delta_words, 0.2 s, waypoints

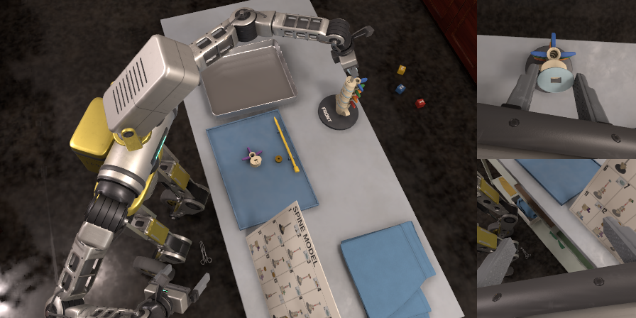R -130 1215 217, 41 60 69, 91 -32 -26, 110. L 398 1183 896, 45 89 6, 12 0 -99, 44. Base. Camera 1477, 1 91 42, 100 -1 0

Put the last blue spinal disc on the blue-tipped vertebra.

R right 0 L right 13 down 5 tipaway 0 close 10 B500500500
